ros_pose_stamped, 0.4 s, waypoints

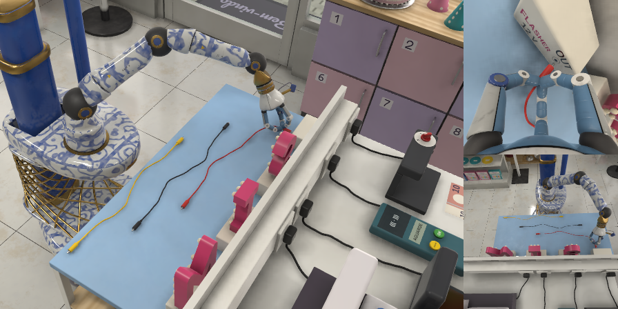R 665 340 32, 58 -9 -81, 27 -91 30, 1, tips 0 -10 133, 6 2 130, -6 6 134. Base. Camera 1065 -895 1225, -30 62 -72, 86 50 8
pose: {position: {x: 0.6654, y: 0.3403, z: 0.0320}, orientation: {x: 0.934, y: 0.179, z: 0.293, w: 0.103}}
gripper: {position: 0.0005}
thumb: {thumb_x: 0.0000, thumb_y: -0.0096, thumb_z: 0.1334}
index: {index_x: 0.0061, index_y: 0.0024, index_z: 0.1304}
middle: {middle_x: -0.0062, middle_y: 0.0060, middle_z: 0.1344}
base: {forward: 0.0000, left: 0.0000, turn_left: 0.000}

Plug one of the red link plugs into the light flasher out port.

pose: {position: {x: 0.6767, y: 0.3401, z: 0.0327}, orientation: {x: 0.931, y: 0.191, z: 0.296, w: 0.098}}
gripper: {position: 0.0000}
thumb: {thumb_x: 0.0000, thumb_y: -0.0011, thumb_z: 0.1274}
index: {index_x: 0.0000, index_y: -0.0005, index_z: 0.1263}
middle: {middle_x: 0.0047, middle_y: -0.0030, middle_z: 0.1250}
base: {forward: 0.0004, left: 0.0002, turn_left: 0.000}
